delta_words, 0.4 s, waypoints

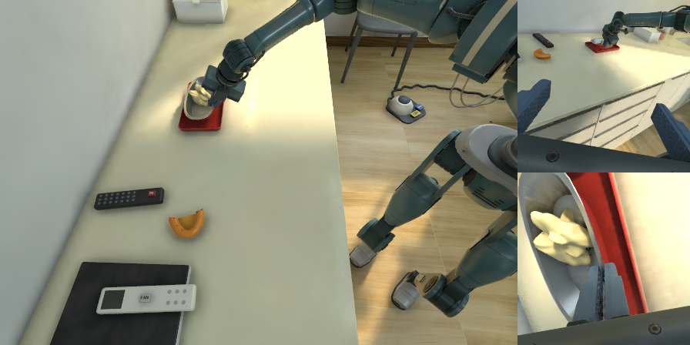R -153 576 646, -45 87 20, 88 47 -7, 5. L 397 329 96, -70 25 67, 69 0 72, 110. Camera 1478, -2 83 56, 100 3 0

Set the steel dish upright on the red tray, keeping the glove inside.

R down 11 tipaway 0 close 5 L right 0
